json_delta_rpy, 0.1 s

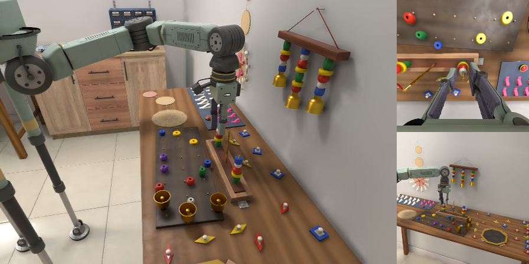R 756 -160 98, 0 0 -100, -1 100 0, 27. Base. Camera 564 -737 468, 18 82 -54, 98 -21 1

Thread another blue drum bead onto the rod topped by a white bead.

{}
